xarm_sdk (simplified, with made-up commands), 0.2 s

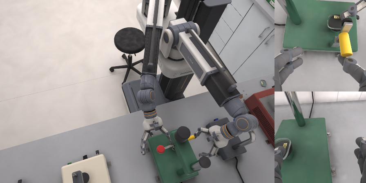R 327 633 118, 0 82 -57, 100 0 0, 126, tips 0 -76 145, 12 74 147, -12 74 147. L 144 692 140, 49 0 -87, 0 -100 0, 66, tips 0 42 146, 12 -41 147, -12 -41 147. Camera 527 776 1004, -20 -45 -87, -95 31 5
right.set_servo_cartesian([327.2, 633.3, 118.4, -179.8, -55.3, 89.9])
right.set_gripper_position(850)
right.move_thumb(0.0, -75.6, 145.3)
right.move_index(11.5, 73.7, 146.7)
right.move_middle(-11.5, 73.7, 146.7)
left.set_servo_cartesian([143.9, 692.1, 140.3, 179.8, -29.1, 0.2])
left.set_gripper_position(445)
left.move_thumb(0.0, 42.3, 145.7)
left.move_index(11.5, -40.8, 146.6)
left.move_middle(-11.5, -40.8, 146.6)

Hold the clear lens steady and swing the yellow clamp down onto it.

right.set_servo_cartesian([327.4, 632.9, 116.8, -180.7, -55.2, 90.7])
right.move_thumb(0.0, -74.9, 145.6)
right.move_index(11.5, 73.6, 146.8)
right.move_middle(-11.5, 73.6, 146.8)
left.set_servo_cartesian([156.3, 692.5, 150.6, 179.6, -31.1, 0.3])
left.set_gripper_position(447)
left.move_thumb(0.0, 42.6, 145.5)
left.move_index(11.5, -41.2, 146.7)
left.move_middle(-11.5, -41.2, 146.7)
